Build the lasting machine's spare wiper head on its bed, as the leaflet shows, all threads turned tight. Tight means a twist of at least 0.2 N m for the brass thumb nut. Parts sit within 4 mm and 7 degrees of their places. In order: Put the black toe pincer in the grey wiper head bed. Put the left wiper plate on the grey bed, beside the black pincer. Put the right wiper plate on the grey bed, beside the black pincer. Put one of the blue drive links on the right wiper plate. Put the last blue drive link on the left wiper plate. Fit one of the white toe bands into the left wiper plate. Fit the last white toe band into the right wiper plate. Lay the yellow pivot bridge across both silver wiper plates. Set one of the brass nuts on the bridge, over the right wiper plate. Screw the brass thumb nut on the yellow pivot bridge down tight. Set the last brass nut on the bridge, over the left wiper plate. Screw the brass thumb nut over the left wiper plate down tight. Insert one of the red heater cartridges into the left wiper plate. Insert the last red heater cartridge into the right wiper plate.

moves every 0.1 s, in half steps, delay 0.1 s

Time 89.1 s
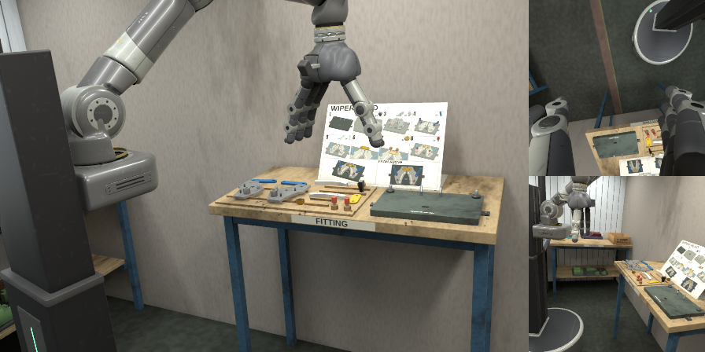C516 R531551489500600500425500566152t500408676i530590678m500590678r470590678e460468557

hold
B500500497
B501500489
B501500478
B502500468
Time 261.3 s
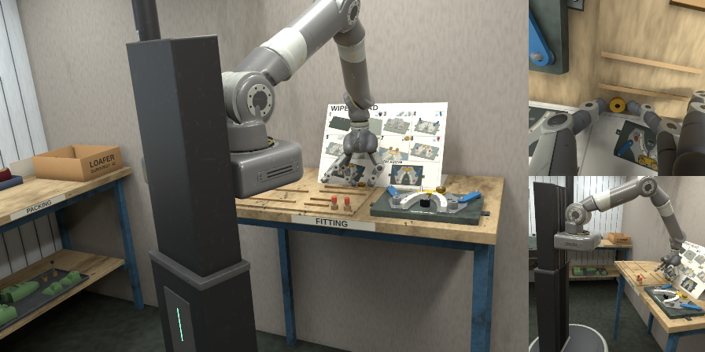C516 R571625644500600500406500535035t500469676i530622659m500528678r470625657e547488577

Rt500504500i500502498m500496500
hold
Rt500504500m500496500
Rt500504500i500503497m500496500
Rt500504500m500496500
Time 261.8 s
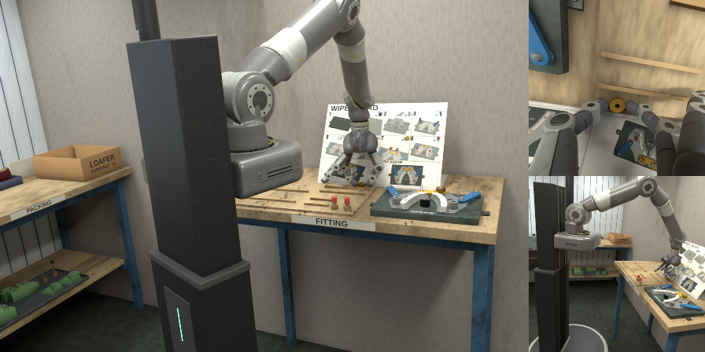C516 R571625644500600500406500535027t500474676i530621660m500524678r470625657e547488577

Rt500504500m500496500
Rt500504500m500499500
Rt500502500m500497499r500499501
Rt500505498i500501499m500491497r500494505
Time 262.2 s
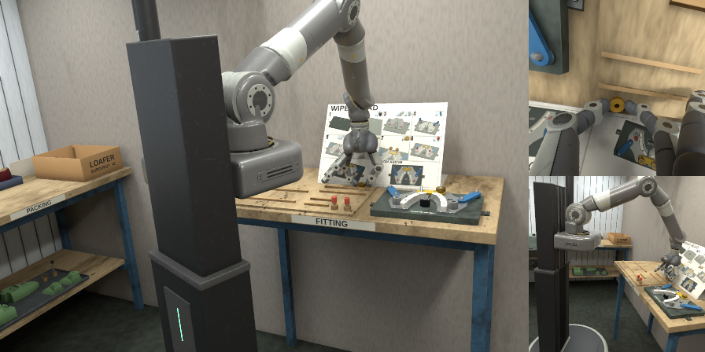C516 R572625644500600500406500535023t500476676i530621661m500522678r470625657e547488577

Rt500508497i500496503m500485495r500493506
R498496499i500493505r500492506
R498486499t500509497i500493505m500485495r500492506
R500472500502502501500i500496503r500492506
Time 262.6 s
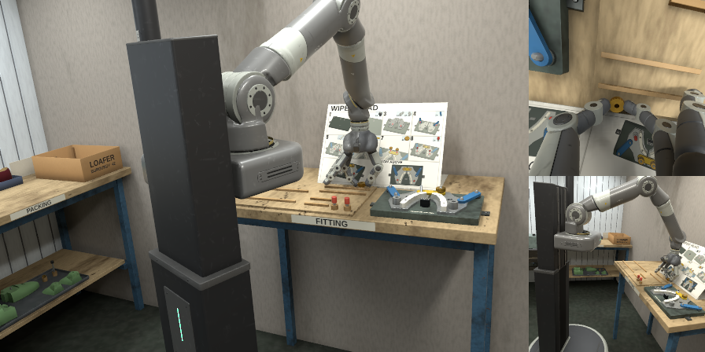C516 R571624644500600500406500535020t500477675i530610669m500520678r470616664e546487576

R501458498502504501500i500499500r500492505
R503448492500516500500i500501499r500492505
R502442482500536500500i500501499r500492505
R502448471500550500500r500492505
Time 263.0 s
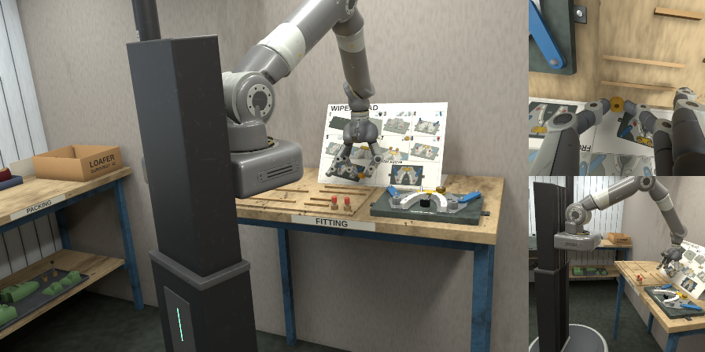C516 R572613642500600501413500549020t500477675i530604673m500520678r470606670e544479572

R505464458500558500500r500492505
R506482449499562502500i500504497r500493504
R507492445497562501500
R509498444497560501500
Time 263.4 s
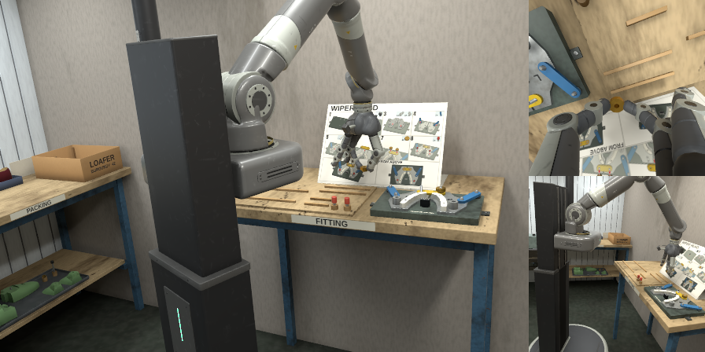C516 R573608632500600500444500583020t500477675i530602674m500520678r470598675e539471568

R512498444500560500500
R518500445500560500500
R523500449499562502500
R527500451499562502500e492488495
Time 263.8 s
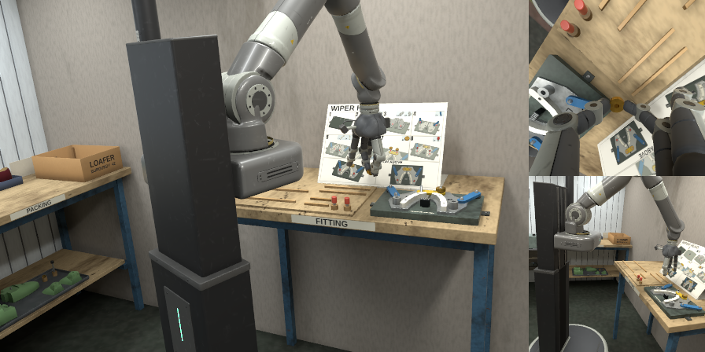C516 R577608620500600500488500599020t500477675i530602674m500520678r470597676e538467564

R531498451498560499500
R532500454498560499500
R537500457500560500500
R542500460500562500500
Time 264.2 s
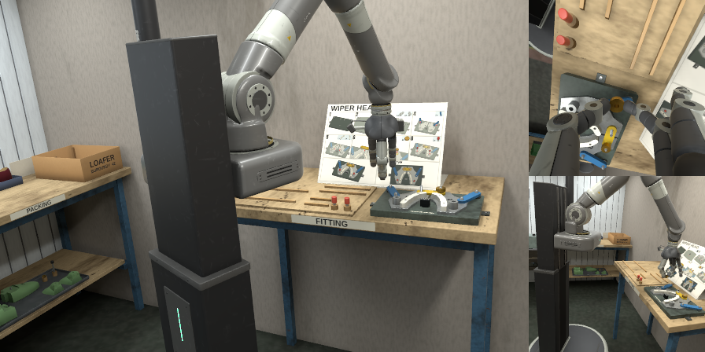C516 R584608610500600500535500594020t500477675i530602674m500520678r470597676e537466563

R543498463500562500500
R544500469500560500500
R548500474500560500500
R553500484500560500500
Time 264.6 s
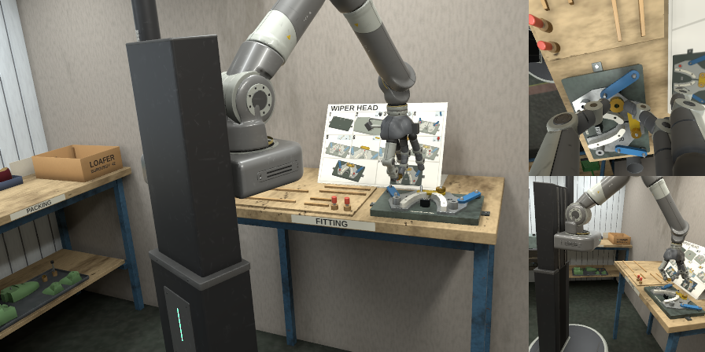C516 R594608603500600500574500567020t500477675i530602674m500520678r470597676e539467563

R558500494500558500500
R557504503498548499500
R555512507498534499500
R541520507501518498500
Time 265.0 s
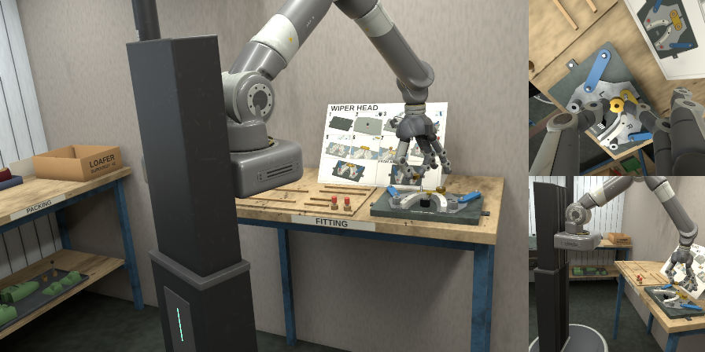C516 R605609602500600499592501538020t500477675i530602674m500520678r470597676e542472566

R519522503501506498500
R504516500
hold
hold
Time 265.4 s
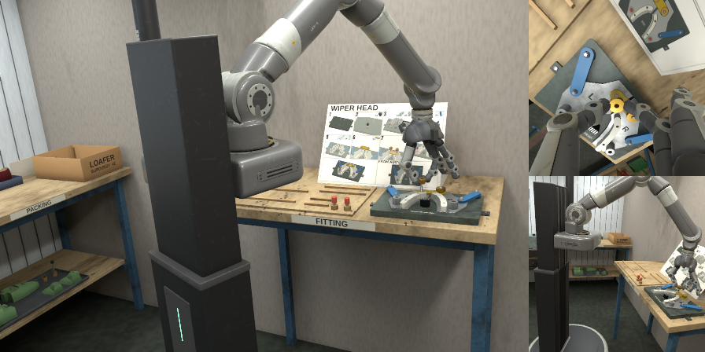C516 R609613603500600500594500533020t500477675i530602674m500520678r470597676e545477568

hold
R498502499503500499500
R497504498507500500500
R498506496509500501500
R500506500
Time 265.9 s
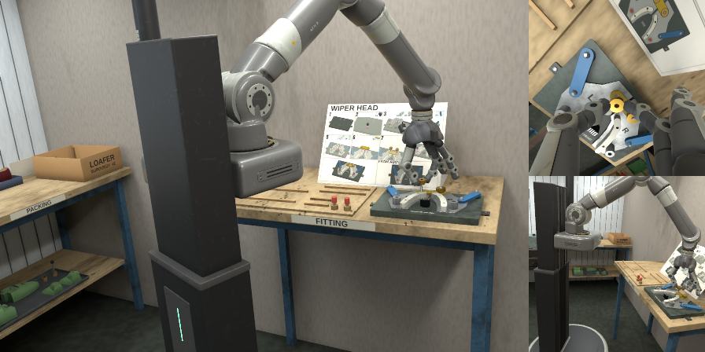C516 R609613603500600503594499533020t500477675i530602674m500520678r470597676e546476566

R500508500
R499510502
R500510500
R500510500
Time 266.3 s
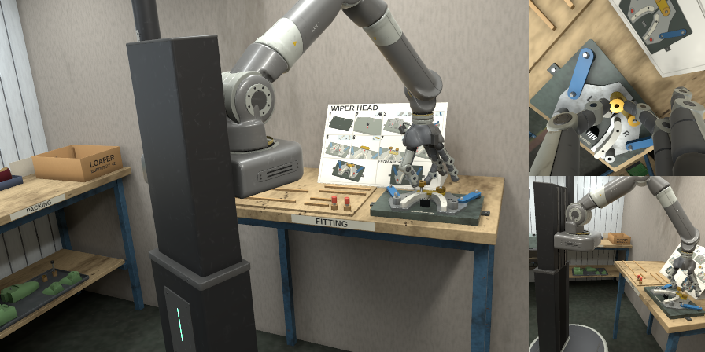C516 R609615603500600504594499533020t500477675i530602674m500520678r470597676e547477566

R500510500
R500510500
R500508500
hold
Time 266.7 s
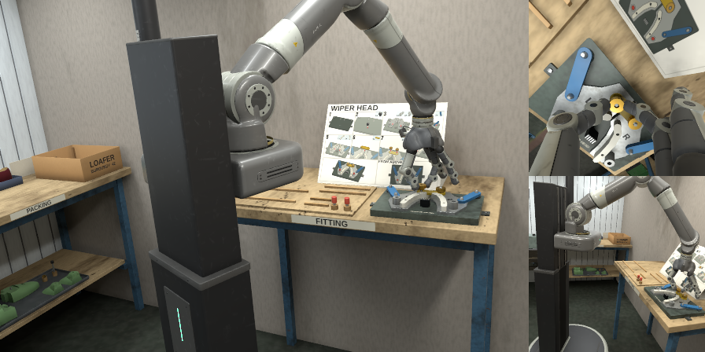C516 R609618603500600504594499533020t500477675i530602674m500520678r470597676e548479567

hold
R500502500t500505499i500503498m500493498
Rt500499500i500501500m500499500
R500500500t500498500m500501500
Rt500497500m500503500
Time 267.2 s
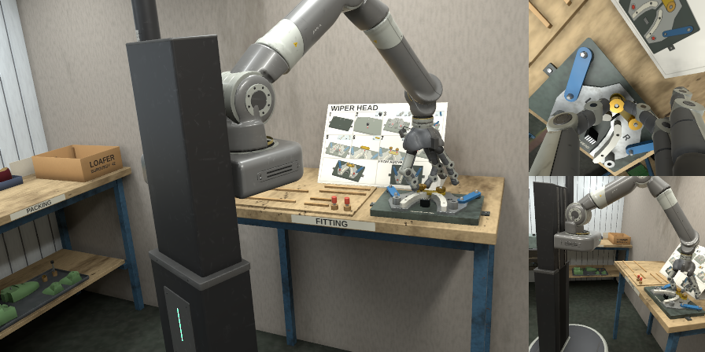C516 R609618603500600504594499533022t500476676i530601675m500521678r470597676e548479567

hold
R501500498r500502499
R509502487496500500500i500510493m500501500r500512493
R518502479491500499500i500512492m500501500r500517490
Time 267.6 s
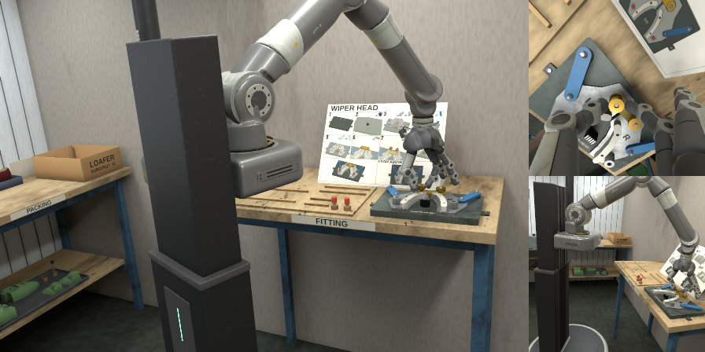C516 R610618602500600503594499533027t500474676i530604673m500524678r470600674e548479567

R527502491i500512492m500501500r500516490
R529500507497500501500i500512491r500514490
R513500518i500509493r500509493
R495500526r500506495
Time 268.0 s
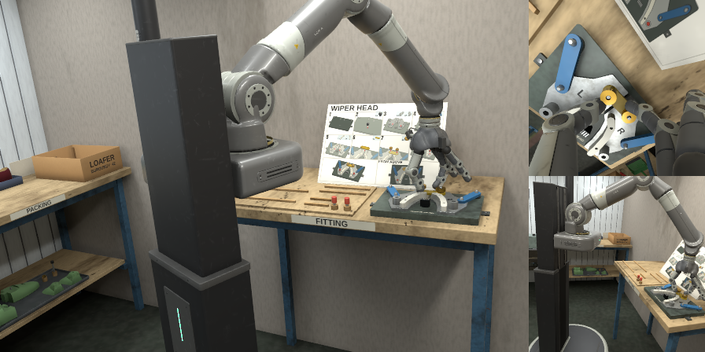C516 R614618601499600499594501533033t500468677i530619662m500524678r470619662e550482568

R489500536t500507499
R495500542t500509498
R502500542t500511497
R498500532t500513497
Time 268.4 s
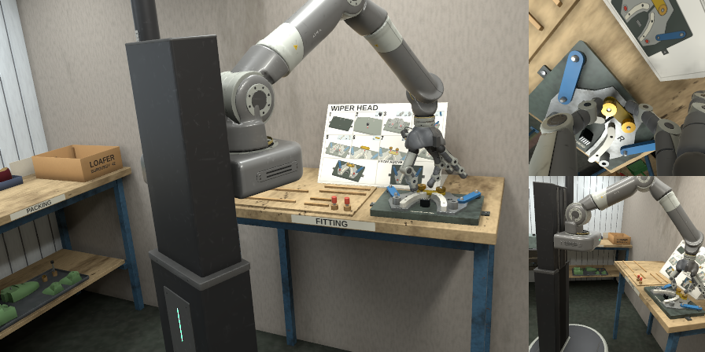C516 R612618609500600500594501533034t500467677i530622660m500525678r470622660e548484572

R467500503t500513497
R439498477t500509498
R458496466t500501500i500501499r500501499
R499498464t500496501i500502498r500502498
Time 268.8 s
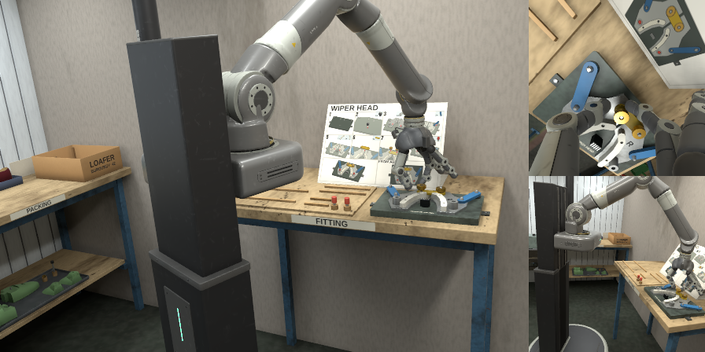C516 R603618606501600500594499533025t500478674i530622660m500527679r470622660e544478571

R517504459t500495501
R520502451m500495499
R538502474m500490498
R561500508m500489498
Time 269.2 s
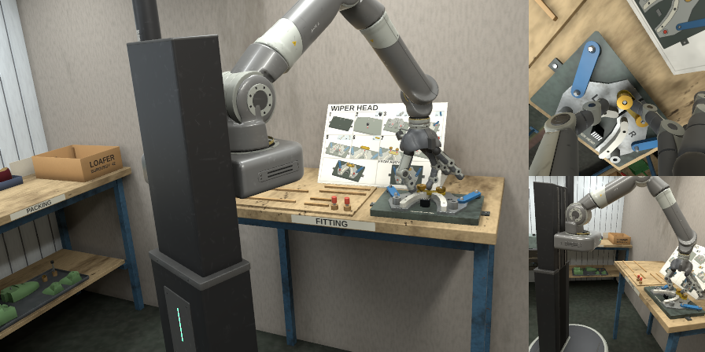C516 R609618599500600500594500533030t500474675i530624658m500527679r470623658e547479568

R542502524m500496499
R503502525m500501500
R489500536
R493500545t500507499
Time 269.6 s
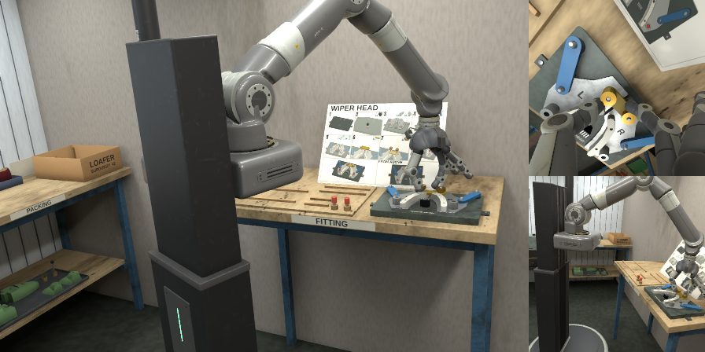C516 R612618603499600499594501533035t500466677i530624658m500524678r470624658e549483570

R500500545t500510498
R498498532t500512498
R467500500t500512497
R439498477t500508498
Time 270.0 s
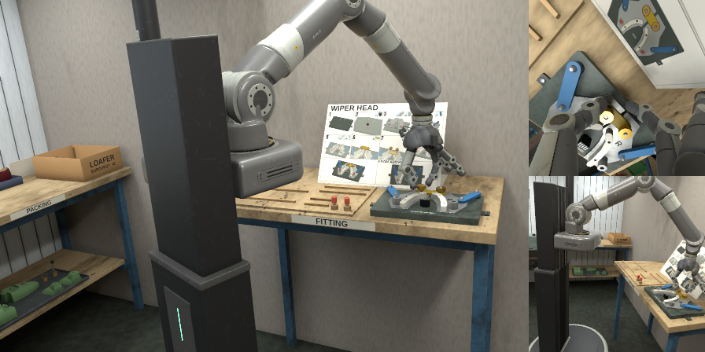C516 R609618609500600500594500533027t500475676i530624658m500525678r470624658e546482572

R458498466t500501500r500501500
R499498464t500497501i500501499
R517504459t500496501
R519504452t500496501m500494499
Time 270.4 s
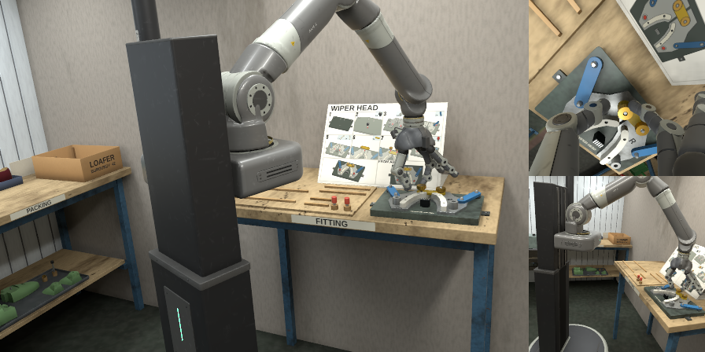C516 R606618603501600500594499534035t500475675i530624657m500533679r470624658e545477569

R539500475m500490498r500501499
R561500508m500488497
R542502524m500495499r500502498
R503502525m500500501
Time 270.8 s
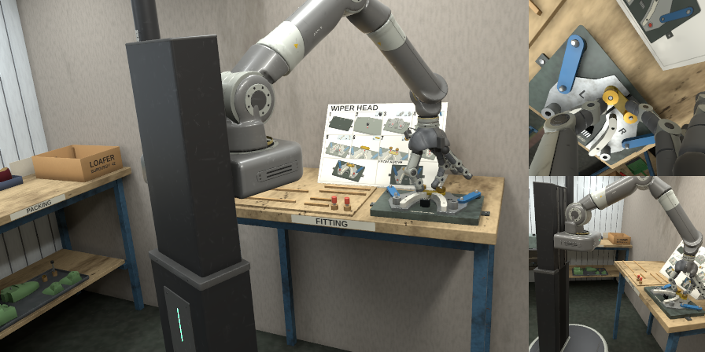C516 R614618601499600499594501533031t500468677i530625657m500523677r470623659e550482568

R489500536t500506499m500502501
R493500545t500508498r500503497
R500500545t500510498
R498498532t500513497
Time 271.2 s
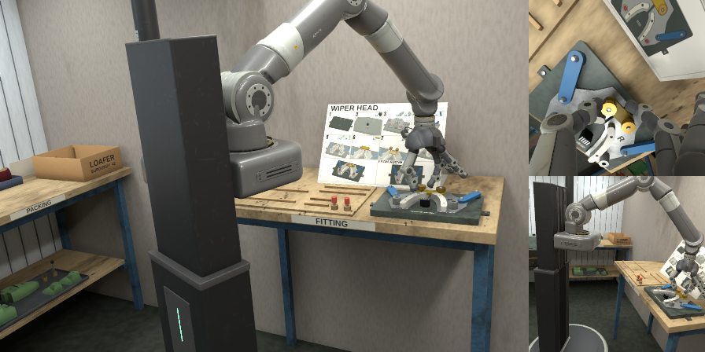C516 R612618609500600500594501533034t500467677i530625657m500525678r470622659e548484572

R466500502t500512497
R439498477t500509498
R458498466t500501500
R499500464t500496501
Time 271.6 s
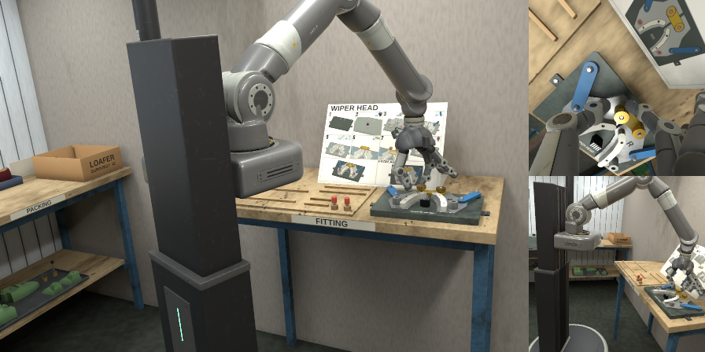C516 R603618606501600500594499533025t500478675i530625657m500527679r470622659e544478571

R517504459
R519502452
R539500475m500490497
R561500508m500488497
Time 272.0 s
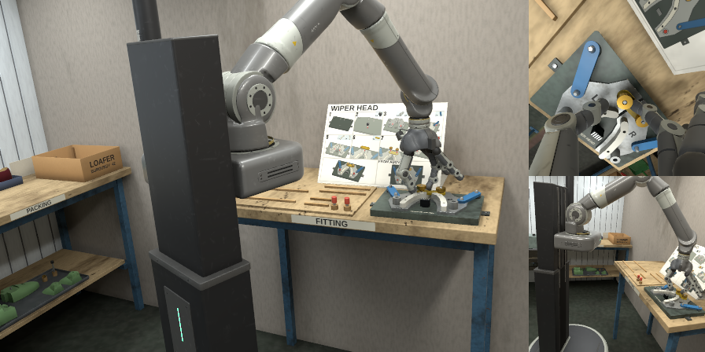C516 R607618599500600500594500533033t500474676i530625657m500531679r470622659e546477568

R542502524t500499500m500495499
R503502525m500500501
R489500536t500505499m500502501
R493502545t500507499
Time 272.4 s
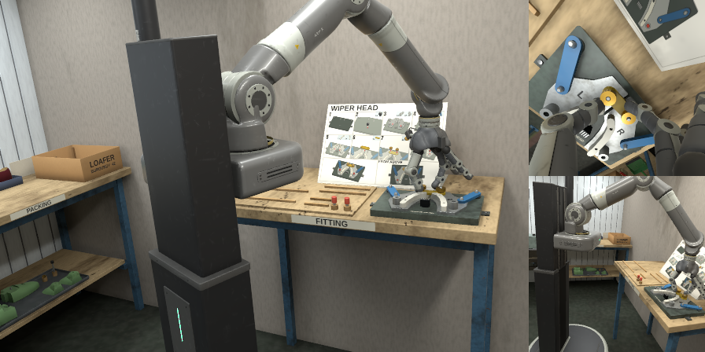C516 R612618603499600499594501533035t500465677i530625657m500524678r470622659e549483569

R500500545t500510498
R497498534t500513497m500501500
R466498502t500512497
R437498476t500509498
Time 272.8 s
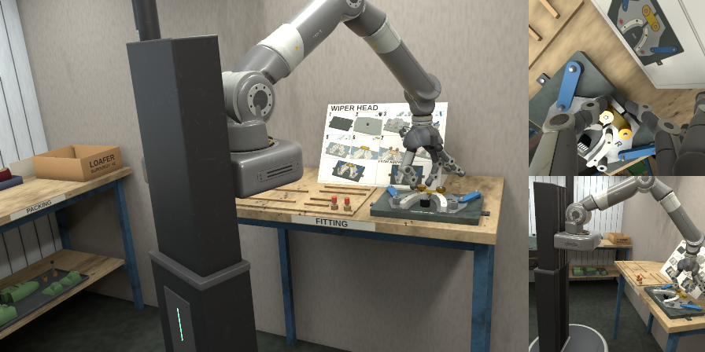C516 R609618609500600500594500533026t500475675i530625657m500525678r470622659e546482572

R458498466t500500501
R501500465t500496501
R517504459
R519502452m500495499
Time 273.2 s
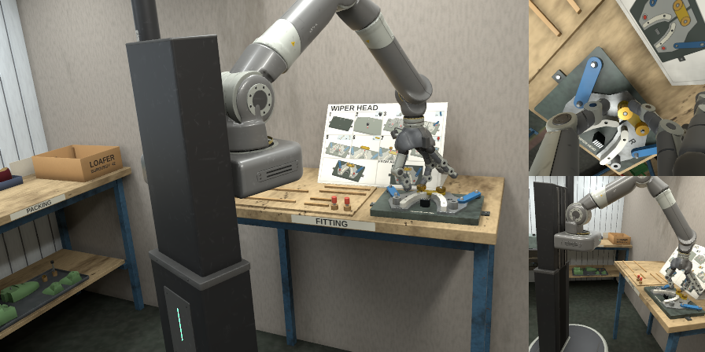C516 R605618603501600500594499534035t500475676i530625657m500533680r470622659e545477569

R539500475m500490498
R561500508m500488497
R542502524m500495499
R503502525m500501500
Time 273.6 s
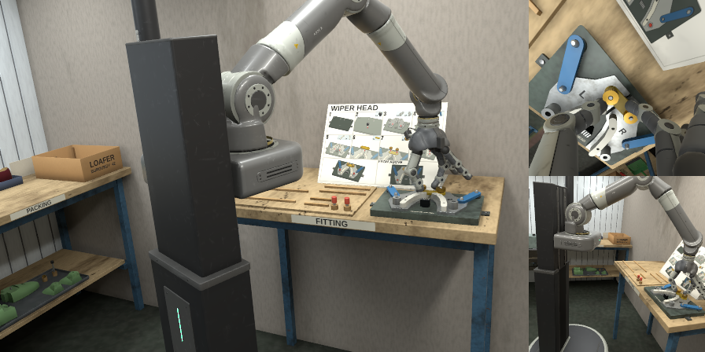C516 R614618601499600499594501533031t500468677i530625657m500523677r470622659e550482568

R489500536
R493502545t500508499
R500500545t500510498
R497498531t500513497
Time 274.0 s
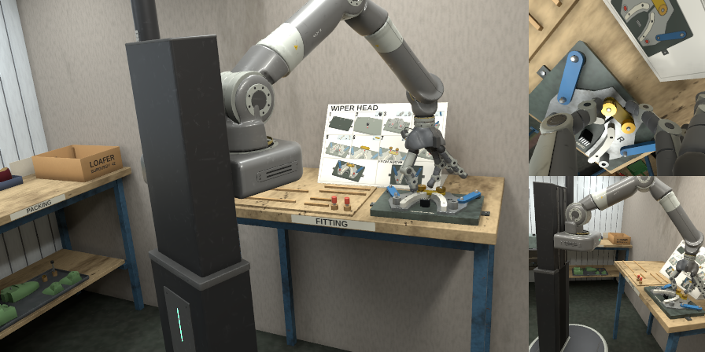C516 R612618609500600500594501533035t500467677i530625657m500525678r470622659e548484572

R466498502t500512497
R439498477t500508498
R459498467t500501500
R499500468t500496501
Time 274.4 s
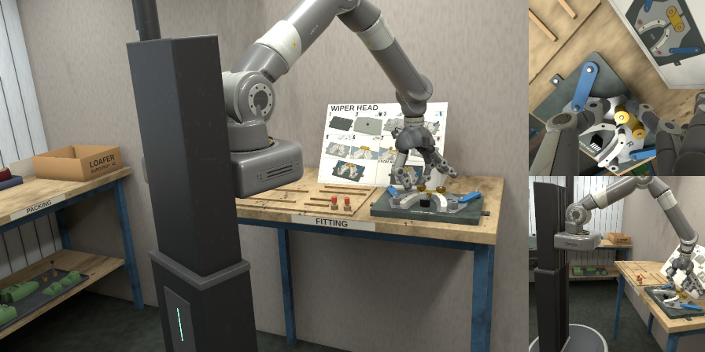C516 R603618606501600500594499533026t500478675i530625657m500527678r470622659e544478571

R513504475m500498500
Rt500496501m500495499
Rm500493499
Rm500490498
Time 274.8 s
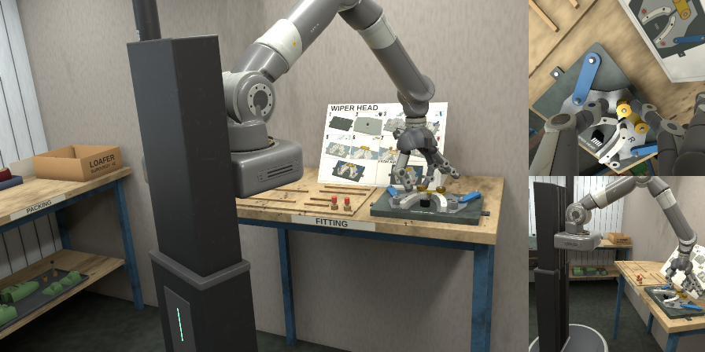C516 R605618604501600500594499534036t500474676i530625657m500533680r470622659e545478569

R499502490m500488497
R502502475m500487497
R509502463m500485497
R537502479m500483496
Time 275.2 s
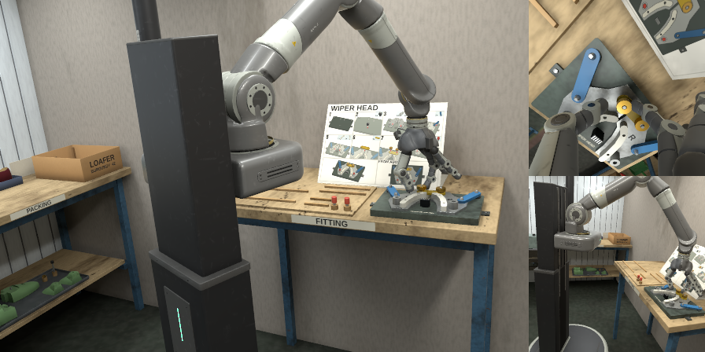C516 R607618600501600500594499533035t500473676i530625657m500532680r470622659e546477568

R560500507m500483496
R540502523m500494498
R504502527m500505501
R492500535t500506499m500508502
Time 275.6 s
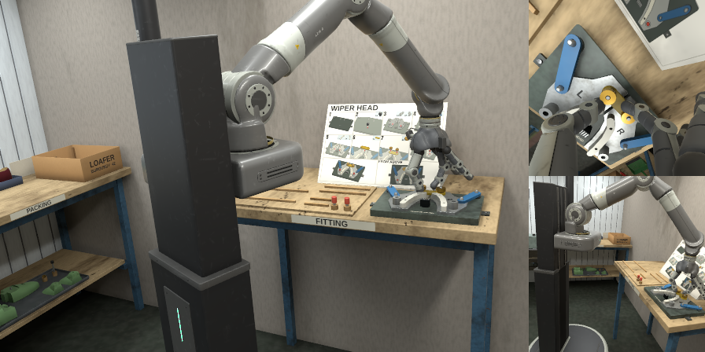C516 R613618602499600499594501533028t500467677i530625657m500518676r470622659e550482568

R494500543t500508498
R500500545t500511498
R498498532t500513497
R466498502t500512497
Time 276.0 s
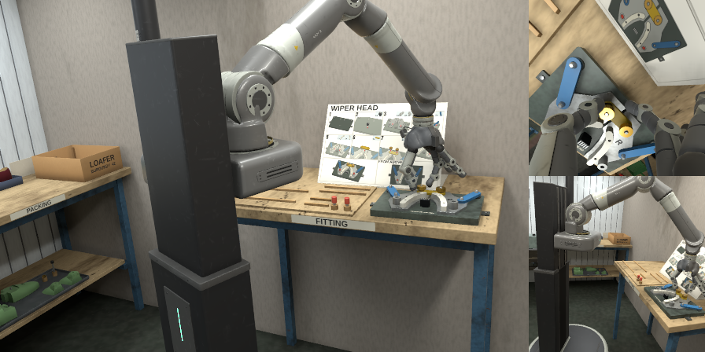C516 R611618610500600500594500533030t500471676i530625657m500524678r470622659e548484572

R439498477t500509497
R458498466t500501500
R498500466t500496501
R517504459
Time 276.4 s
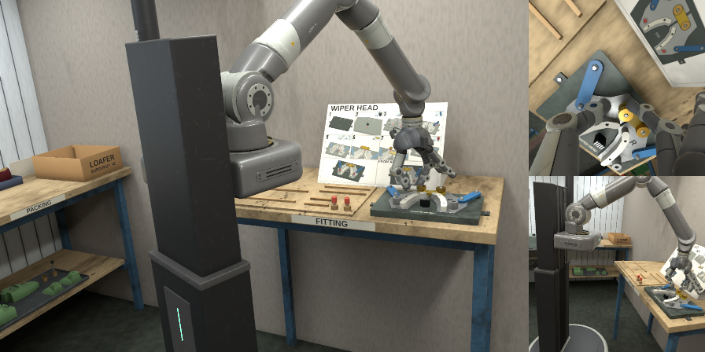C516 R604618605501600500594499534029t500477675i530625657m500530679r470622659e545478570

R519502452t500496501m500495499
R541500474m500490498
R562500507m500488497
R542502524m500495499
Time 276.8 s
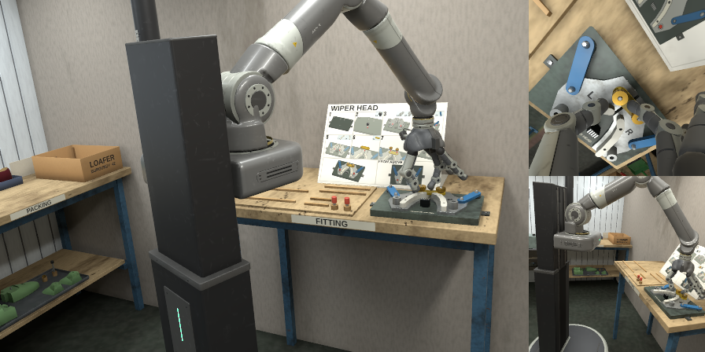C516 R613618600500600500594500533029t500472676i530625657m500524678r470622659e549481567

R503502525m500500501
R489500536t500505499m500502501
R493502545t500507498
R500500545t500510498
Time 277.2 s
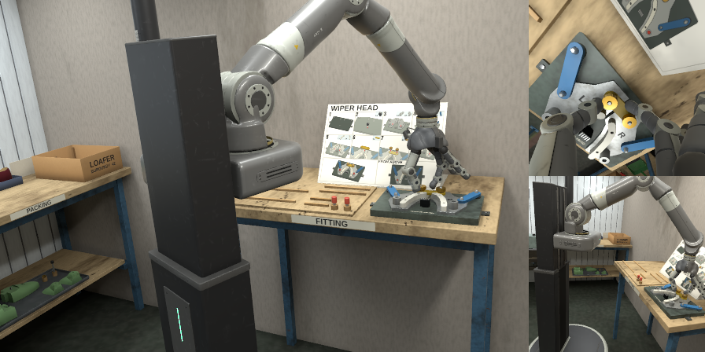C516 R612618606499600499594501533036t500465677i530625657m500524678r470622659e549483570

R497498534t500513498
R466498502t500512498
R439498477t500509498
R458498466t500500499
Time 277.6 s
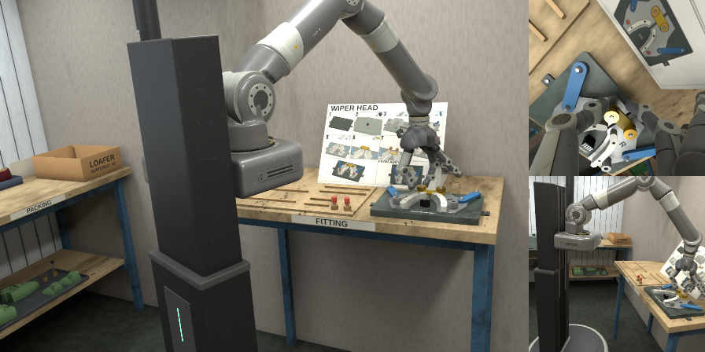C516 R605618608500600500594500533024t500477675i530625657m500525678r470623659e545479571

R498500466t500497501
R517504459t500495501m500498499
R520502451m500495498
R541500474m500490497
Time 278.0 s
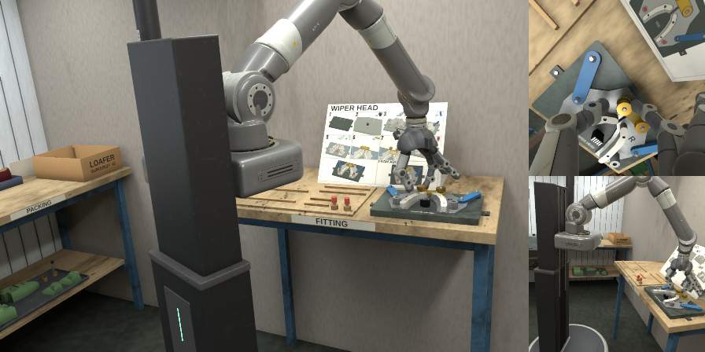C516 R607618600500600500594500534036t500474676i530625657m500533680r470623659e546477567

R562502507m500488497
R542504524m500495499
R503502525m500500501
R489500536t500506499m500502501
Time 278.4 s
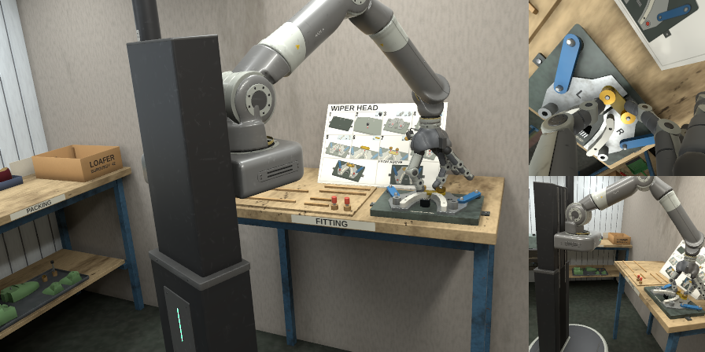C516 R614618601499600499594501533033t500467677i530625657m500523677r470623659e550482568

R493500545
R500500545t500510498
R498498532t500512497
R466498502t500512497
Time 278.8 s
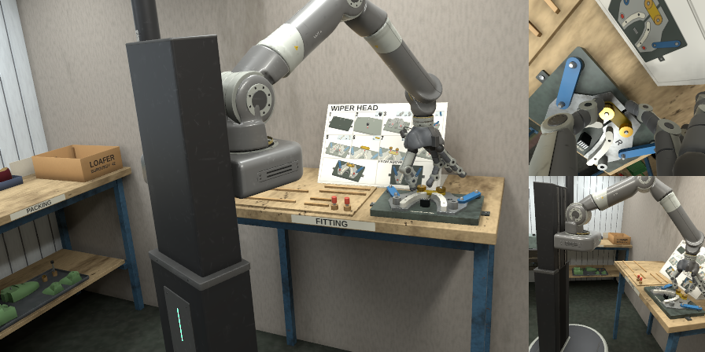C516 R612619609500600500594501533033t500468677i530625657m500524678r470623659e548484571

R439498477t500509498
R458498466t500501500
R498500466t500497501
R517504459t500496501
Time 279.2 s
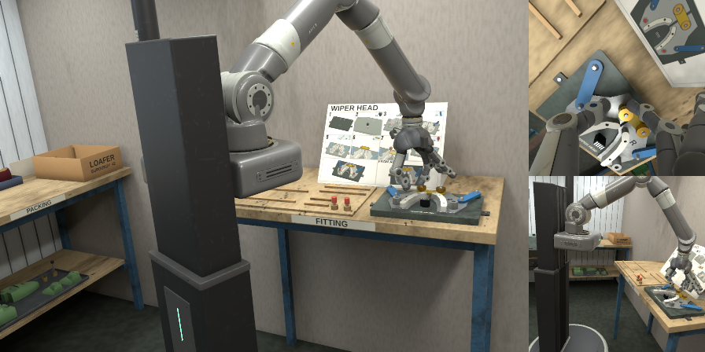C516 R604618605501600501594499534030t500476675i530625657m500530679r470623659e545478570

R519502452m500495499
R541500474m500490498
R562502507t500498500m500488497
R542502524m500495498
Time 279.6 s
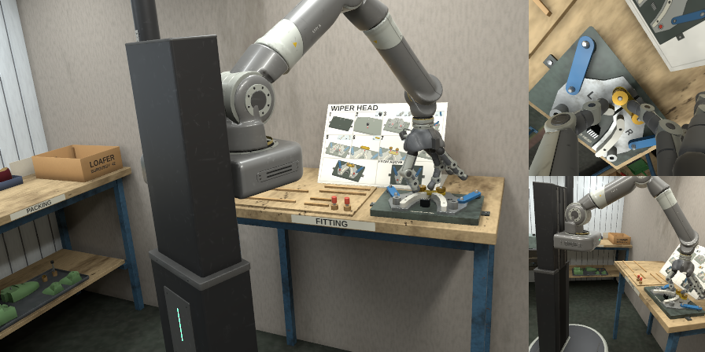C516 R613618600500600500594500533029t500472676i530625657m500524678r470623659e550481567

R503500525m500499500
R489500536t500506499m500502501
R493502545t500508499
R500500545t500510498
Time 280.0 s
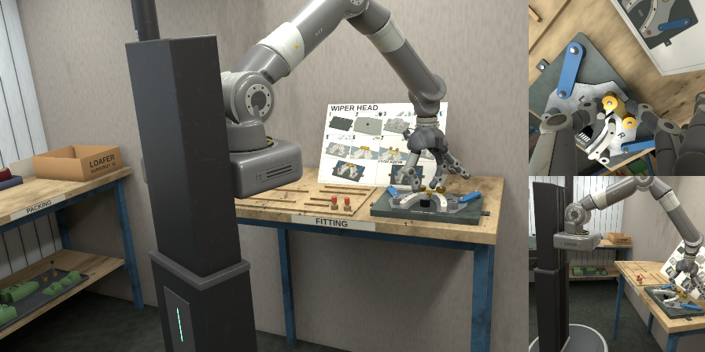C516 R612619606499600499594501533036t500465677i530625657m500524678r470623659e549483570

R498498532t500513498
R466498502t500512497
R439498477t500509498
R459498467t500501500
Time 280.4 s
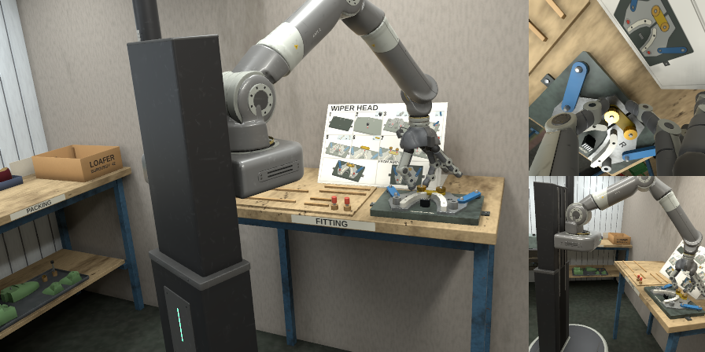C516 R605618608500600500594500533024t500477675i530625657m500524678r470623659e545480571

R498500466t500497501
R515504458t500495501
R519502452
R541500474m500490497
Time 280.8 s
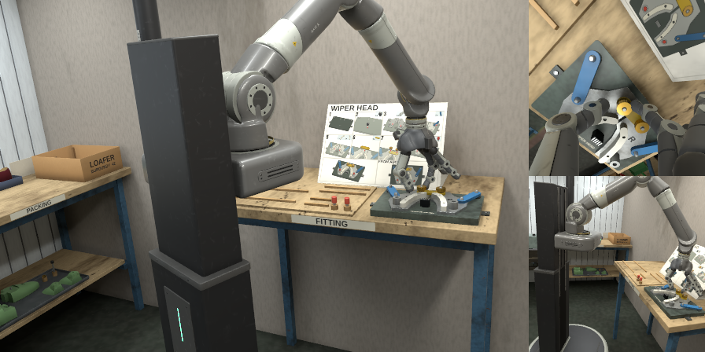C516 R606618601501600500594499534036t500474676i530625657m500533680r470623659e546477567

R563502505m500488497
R542502524m500495499
R503502525m500500501
R489500536t500506499
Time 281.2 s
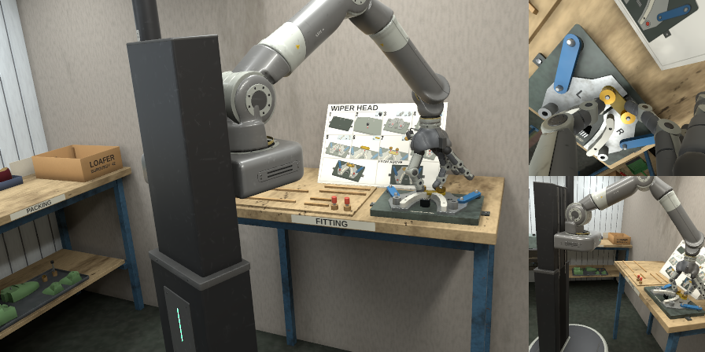C516 R614618601499600499594501533033t500467677i530625657m500524678r470623659e550482568

R493500545t500508499
R499500547t500510498
R498500532t500513498
R466500502t500512497
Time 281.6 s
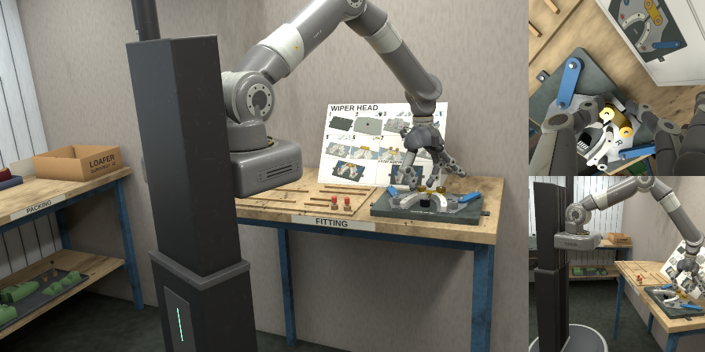C516 R611619610500600500594500533030t500471677i530625657m500525678r470623659e548484572

R439498477t500508498
R459496467t500501500
R499498468t500496501
R513502475m500498499
